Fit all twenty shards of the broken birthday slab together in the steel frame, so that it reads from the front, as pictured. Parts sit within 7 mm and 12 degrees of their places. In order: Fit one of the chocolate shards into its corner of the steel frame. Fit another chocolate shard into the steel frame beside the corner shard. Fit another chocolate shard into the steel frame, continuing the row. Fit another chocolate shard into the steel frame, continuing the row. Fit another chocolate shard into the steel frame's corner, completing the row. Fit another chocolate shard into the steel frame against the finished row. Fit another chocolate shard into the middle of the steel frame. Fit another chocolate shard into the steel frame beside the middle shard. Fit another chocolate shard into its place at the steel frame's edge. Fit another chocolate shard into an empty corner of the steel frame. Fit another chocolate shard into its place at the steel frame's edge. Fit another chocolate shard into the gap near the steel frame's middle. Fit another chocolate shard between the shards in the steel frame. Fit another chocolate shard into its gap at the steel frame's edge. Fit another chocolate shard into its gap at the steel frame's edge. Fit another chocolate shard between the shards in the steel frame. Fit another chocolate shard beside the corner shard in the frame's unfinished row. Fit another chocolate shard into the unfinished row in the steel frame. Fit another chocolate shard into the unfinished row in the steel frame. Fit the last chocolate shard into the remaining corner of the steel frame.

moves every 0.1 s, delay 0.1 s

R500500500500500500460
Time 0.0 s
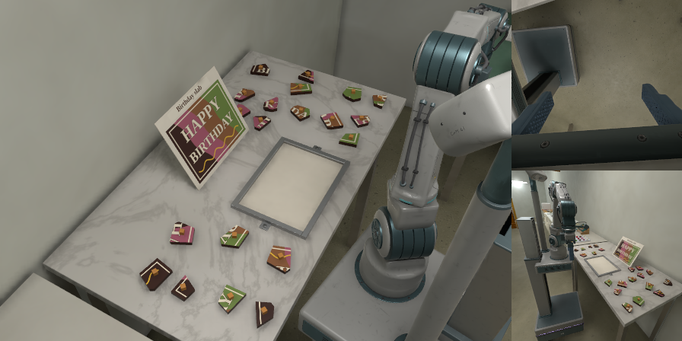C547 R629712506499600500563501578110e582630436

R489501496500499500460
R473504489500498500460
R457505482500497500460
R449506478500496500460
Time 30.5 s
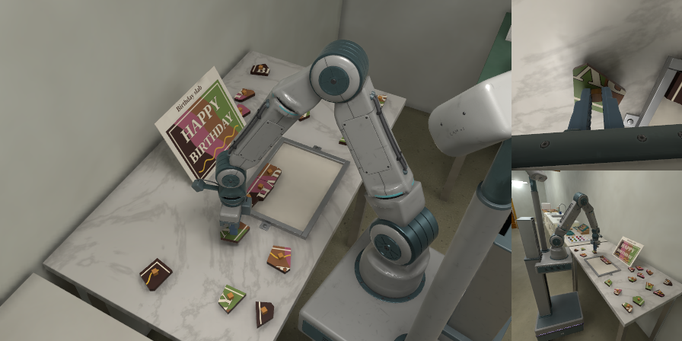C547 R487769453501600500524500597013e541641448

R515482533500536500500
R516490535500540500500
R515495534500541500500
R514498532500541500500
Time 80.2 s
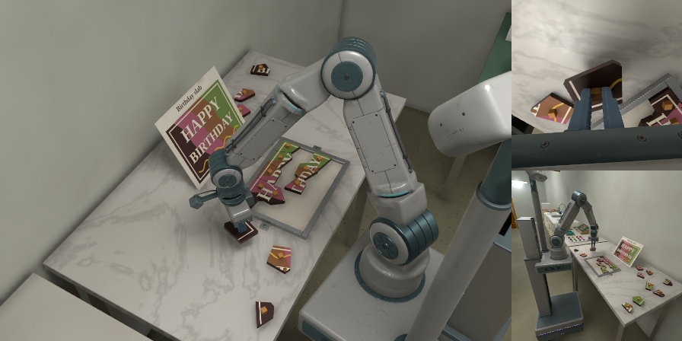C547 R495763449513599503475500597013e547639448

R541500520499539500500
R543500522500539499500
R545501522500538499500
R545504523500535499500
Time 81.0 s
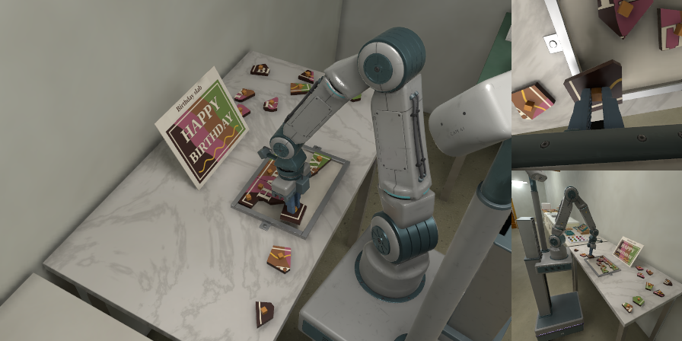C547 R528767465510599490565501576013e561635447

R503508501500503499500
hold
hold
hold
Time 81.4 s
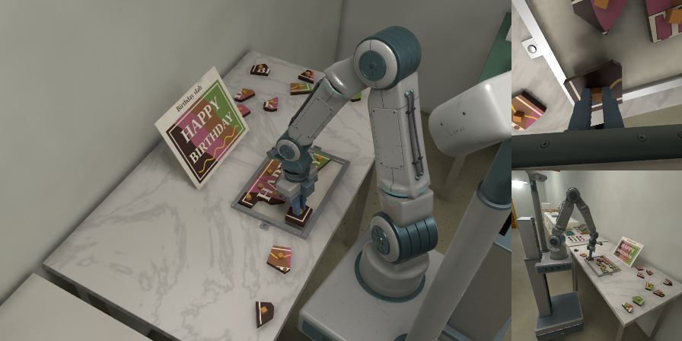C547 R529770465510599490568500573013e560635449

R500502501500501500500
R500505501500503500500
R500509500
R499510500
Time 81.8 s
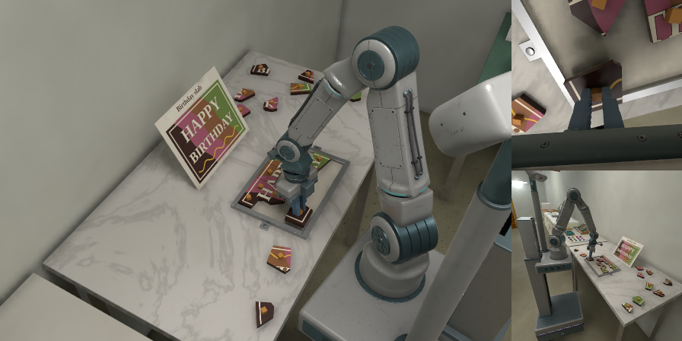C547 R529772466510599489570500571013e559636450

R500509499
R500506499
R501503499
hold
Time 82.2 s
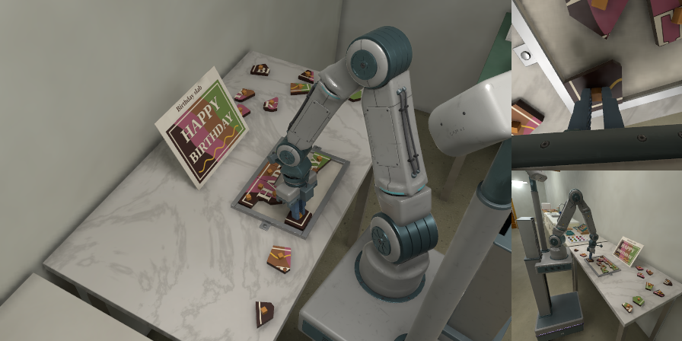C547 R529775465510599489570500571013e557638452

R500500500
hold
hold
R500500500500500500507
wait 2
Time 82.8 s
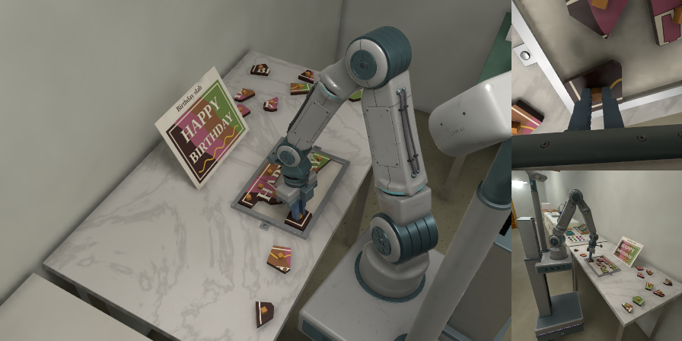C547 R529775465510599489570500571020e557638453

hold
R500496500
R500489500
R500479500502500502500
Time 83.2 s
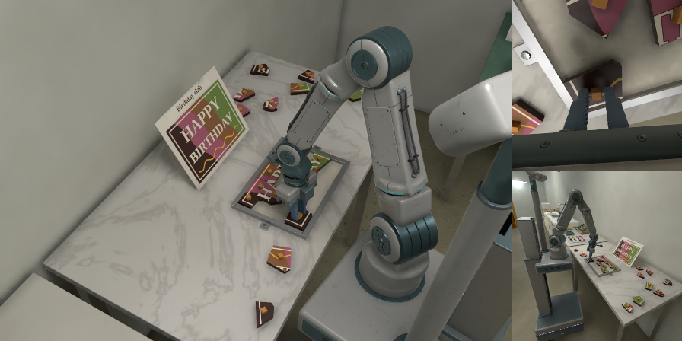C547 R529773465510599489570500571020e558637451

R500471500506500506500
R501470500508500508500
R501474500506500506500
R500484500504500504500
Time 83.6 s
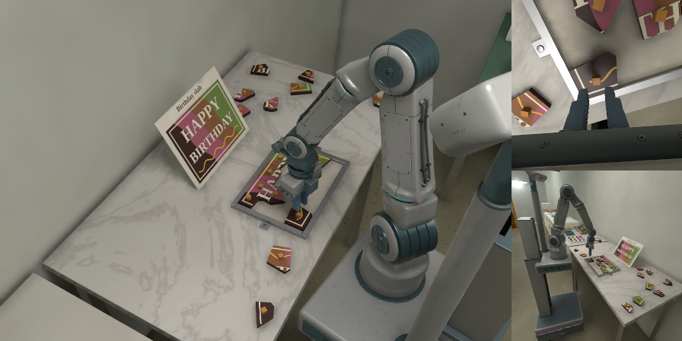C547 R529762465502600498570500571020e566630436

R499493500
hold
hold
R500500501
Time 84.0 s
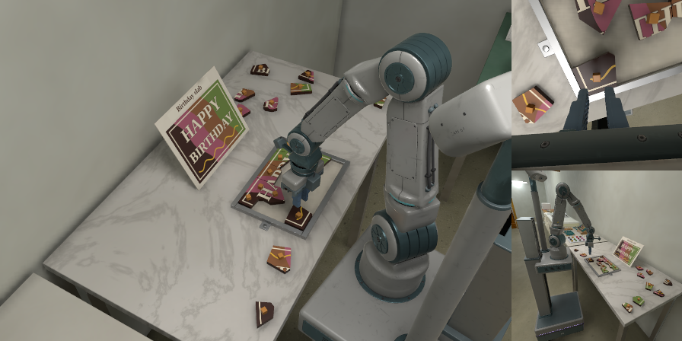C547 R529761465500600500570500571020e568630433

hold
R500495500e501495502
R500486500e501486502
R500478500e500479500
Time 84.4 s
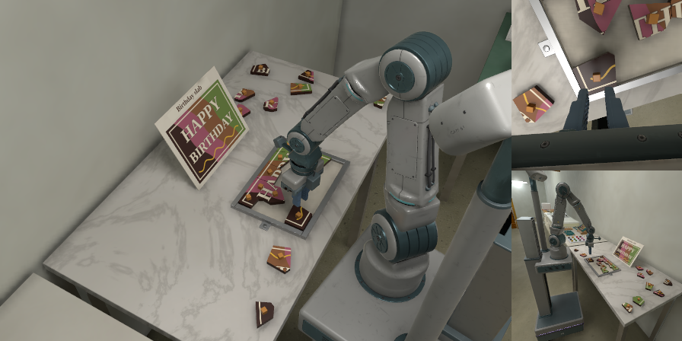C547 R529758465500600500570500571020e568627433

R500475500e500476498
R500476500e500477499
R500481500e499479503
R500490500e499488504
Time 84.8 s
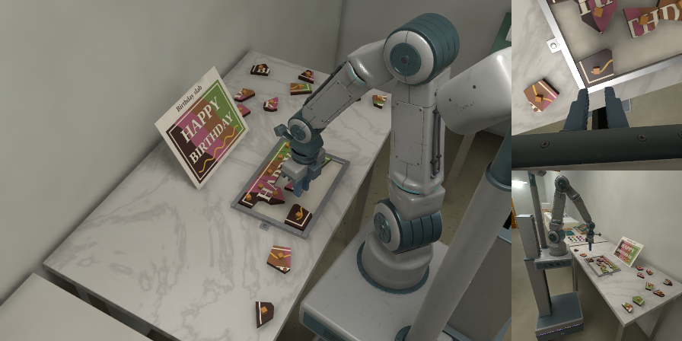C547 R529748465500600500570500571020e568618433

hold
hold
hold
hold
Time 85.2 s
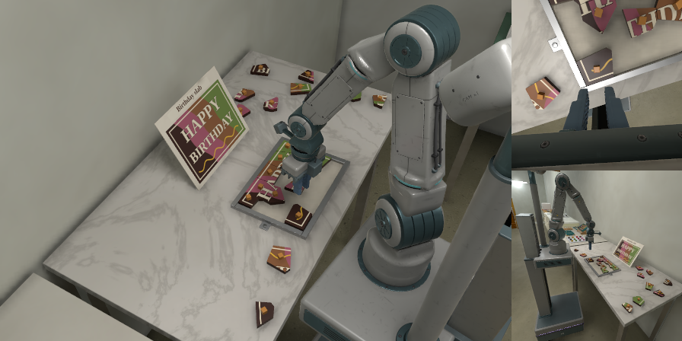C547 R529748465500600500570500571020e568617433

hold
B499500496
B496500489
B492500477
B489500466
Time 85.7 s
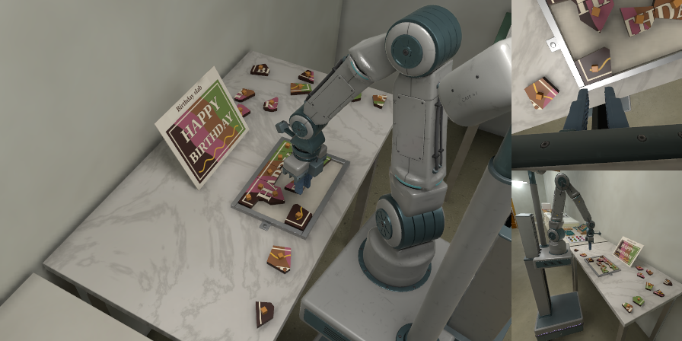C547 R532748466500600500572500569020e570617433

R501500500 B485501456
R501500501 B482501448
B479501440
B477501434
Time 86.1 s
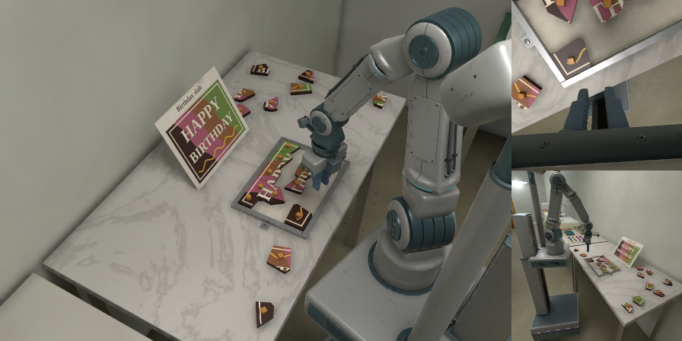C547 R546748469500600500581500558020e579617431

B475502427
B473502421
B472502417
B471502415
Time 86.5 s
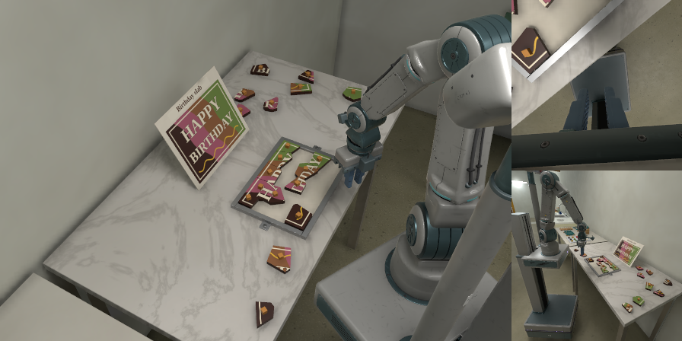C547 R569748469500600500592500540020e592617425

B470503413
R501500500 B470503412
B470503414
B471503418
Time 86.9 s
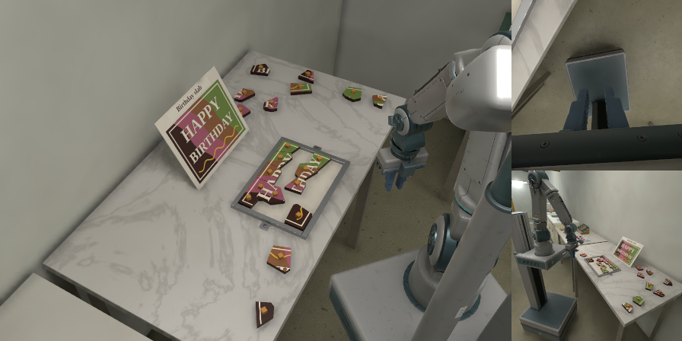C547 R594748464500600500599500516020e606617415

B472502421
B474502426
B476502432
R499500500 B479502437
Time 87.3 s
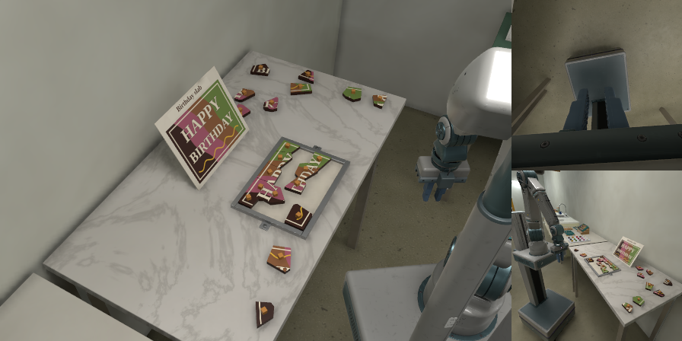C547 R614748454500600500600500495020e615617404

B482502446
B484501455
B487501465
B491501474
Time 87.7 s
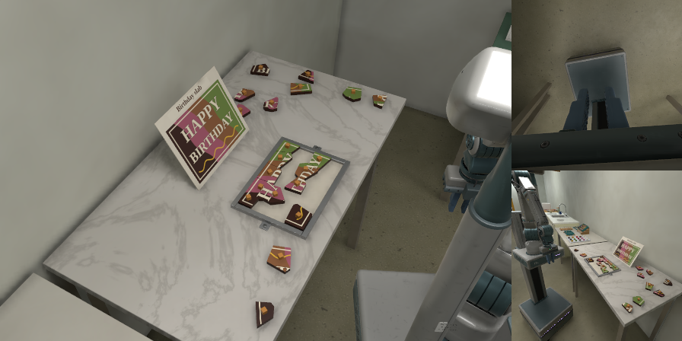C547 R625748446500600500598500481020e620617396

R499500501 B495501483
B499501492
B505501496
B514501494
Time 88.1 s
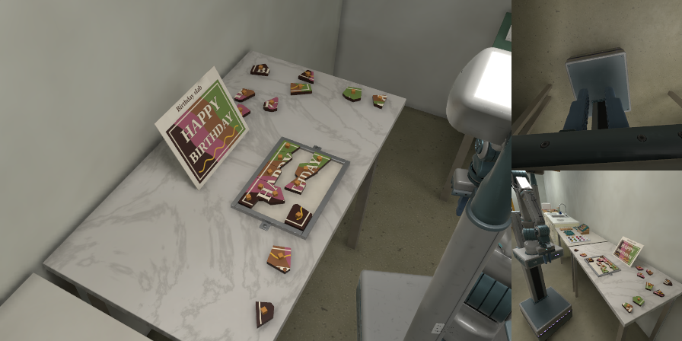C547 R627748444500600500598500478020e621617395

R500500501 B524501490
B534500484
B543500478
B551499475
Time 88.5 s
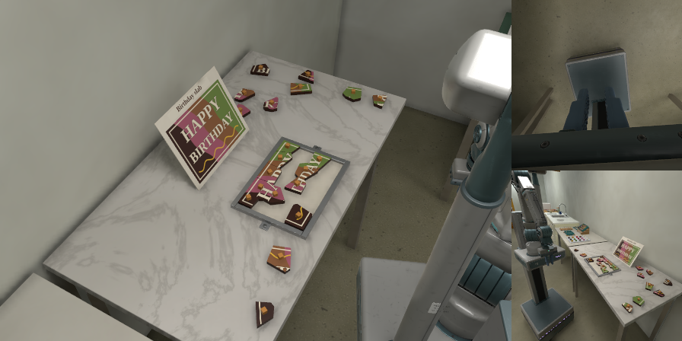C547 R630748456500600500597500476020e623617407

R501500501 B558499475
B564498472
B568498471
B571497470
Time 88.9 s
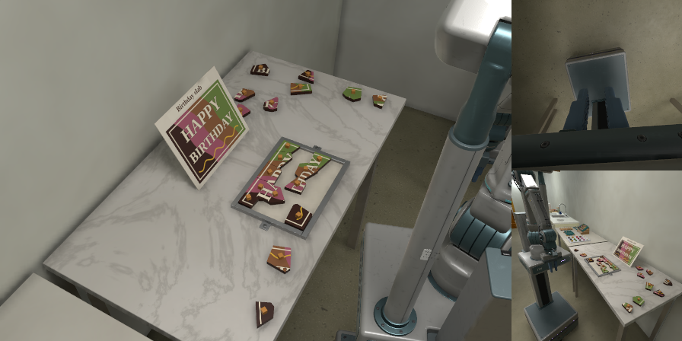C547 R640748480500600500595500470020e629617431

B574497471
B575497472
B574497474
B571497475
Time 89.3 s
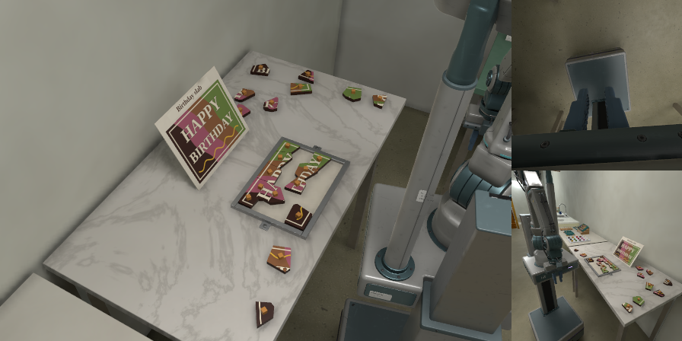C547 R654748507500600500593500463020e639617458

B568497477
B563498480
B558498483
B550498485
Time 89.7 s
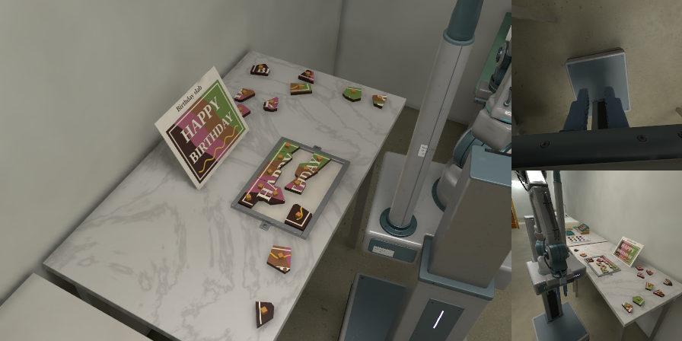C547 R667748529500600500590500457020e649617482

B542499487
B533499491
B524499494
B514499496
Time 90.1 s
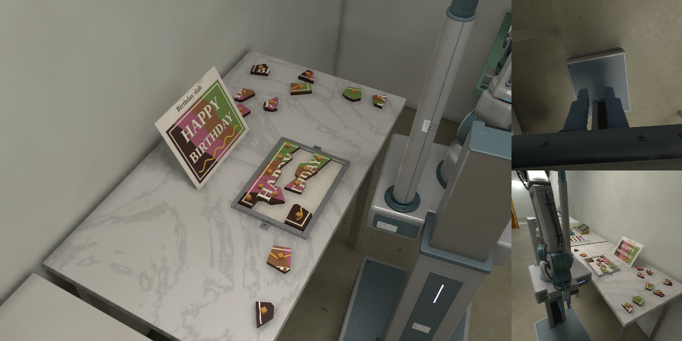C547 R675748542500600500589500454020e655617495

B506499501
B502499508
B504499519
B507499531
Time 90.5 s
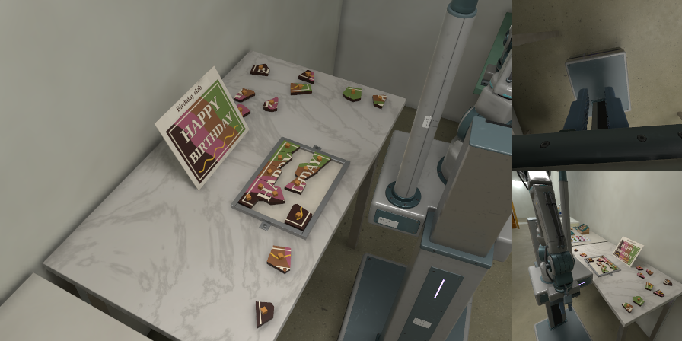C547 R674748544500600500590500455020e656617497

R499500501 B511500544
B513500554
R499500500 B515500564
B516500572
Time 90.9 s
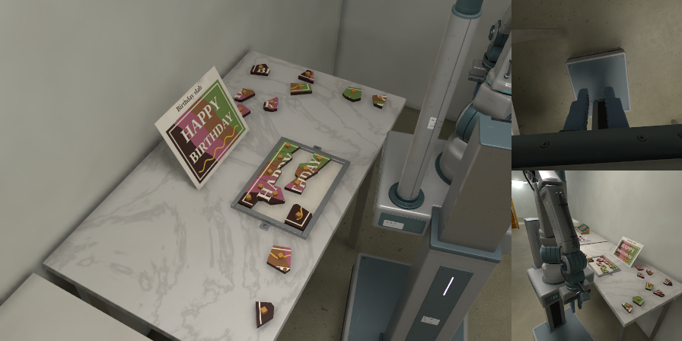C547 R663748554500600500595500470020e653617504

R500500500500499500500 B518501580
B520501586
R499500500 B521501589
B521501591
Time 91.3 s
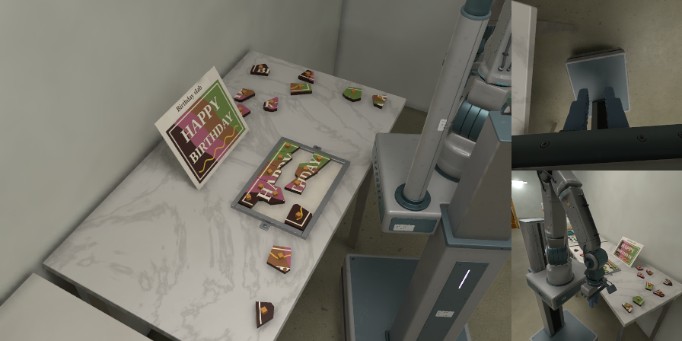C547 R647748565500600500599500490020e646617514

B520501591
R500500500 B520501590
B519501585
B519501580
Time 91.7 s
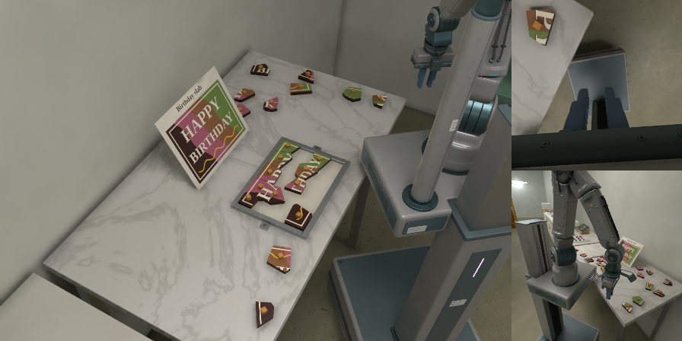C547 R626748572500600500599500513020e637617523

B517501572
B515501564
B512501553
B510501542
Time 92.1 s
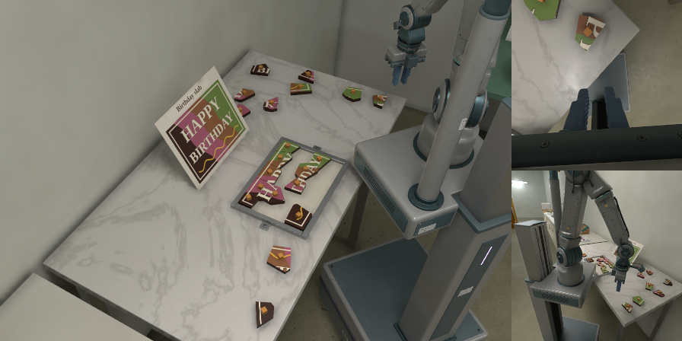C547 R608748575500600500595500532020e629617528

R501500500 B507500529
B504500516
R502500500500501500500
hold
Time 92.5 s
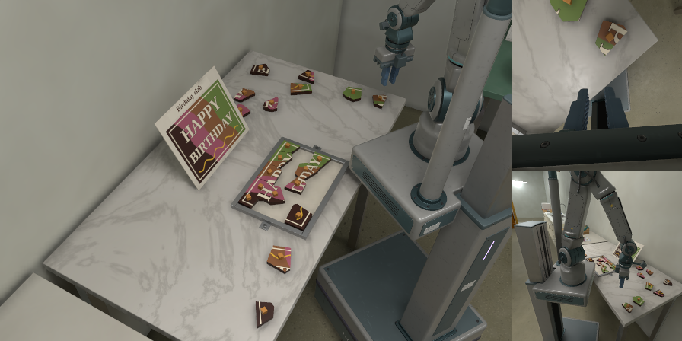C547 R604748575500600500593500536020e626617530

hold
hold
hold
hold
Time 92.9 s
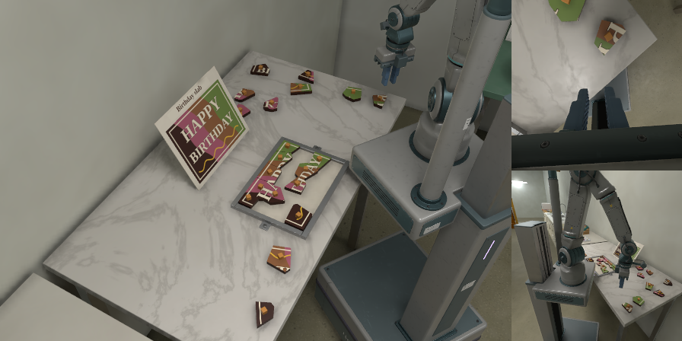C547 R605748575500600500594500535020e626617530

hold
R482501490500498500500
R463502479500496500500
R449502471500495500500
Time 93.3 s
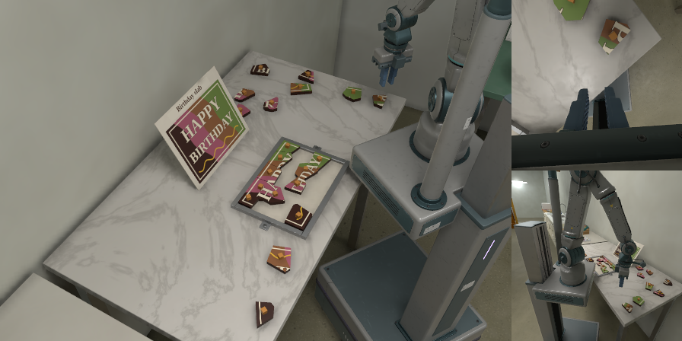C547 R598748572500600500593500537020e624617529

R447502469500495500500
R444502466500493501500
R440503463500492501500
R439503461500491500500
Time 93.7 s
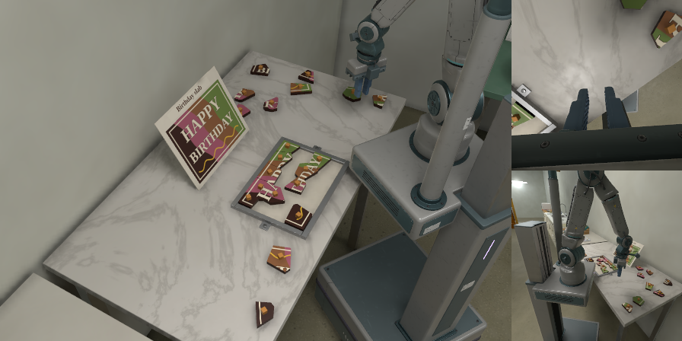C547 R576749559500600500589500546020e617618531

R440503460500491500500
R441503459499490501500
R443503457499490501500
R445503456500490501500
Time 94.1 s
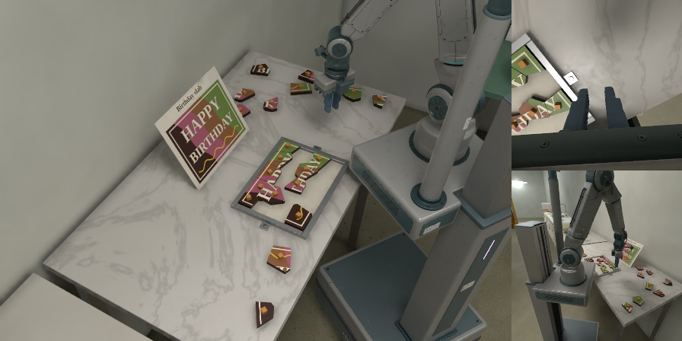C547 R552750543501600500582499558020e604621535

R447503453500489501500e462514504
R450503451500489500500e462516502
R453504449500489500500
R456504446500488500500
